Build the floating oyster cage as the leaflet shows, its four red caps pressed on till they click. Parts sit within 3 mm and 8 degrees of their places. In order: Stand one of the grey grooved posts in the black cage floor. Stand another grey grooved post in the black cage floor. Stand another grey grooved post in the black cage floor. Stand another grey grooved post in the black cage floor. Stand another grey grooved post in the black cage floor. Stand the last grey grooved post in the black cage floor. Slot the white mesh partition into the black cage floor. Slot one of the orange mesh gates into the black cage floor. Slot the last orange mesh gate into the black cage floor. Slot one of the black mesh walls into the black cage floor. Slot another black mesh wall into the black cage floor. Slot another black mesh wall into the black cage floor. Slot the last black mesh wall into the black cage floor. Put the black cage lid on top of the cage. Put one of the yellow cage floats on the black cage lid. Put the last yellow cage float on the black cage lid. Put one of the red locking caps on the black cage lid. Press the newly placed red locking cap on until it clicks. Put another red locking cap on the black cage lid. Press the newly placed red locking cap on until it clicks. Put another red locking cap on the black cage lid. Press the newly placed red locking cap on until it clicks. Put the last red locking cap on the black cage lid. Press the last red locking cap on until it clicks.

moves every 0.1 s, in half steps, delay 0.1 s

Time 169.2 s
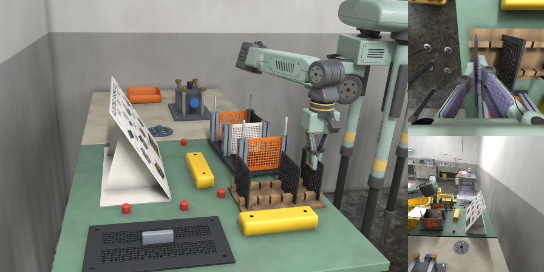C521 R577612495500600500402500480003e541556578

R497416511
R495400516501498502500
R494392519
R492388520
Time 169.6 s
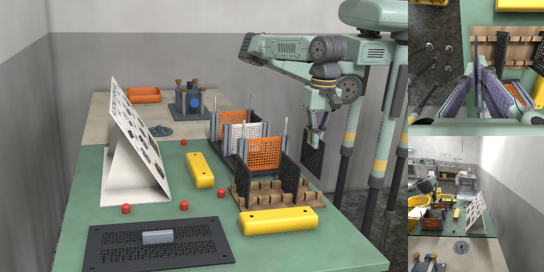C521 R576593498500600499402499480003e544547581

R494394519
R494398519
R490418533502498499500
R482440554
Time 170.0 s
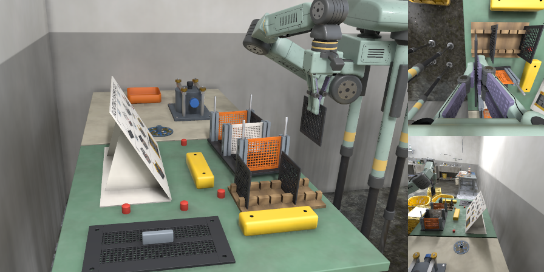C521 R575571502500600499402500479003e548539585

R474462576500496500500
R467472593e489514577
R464476602502496499500
R463476607
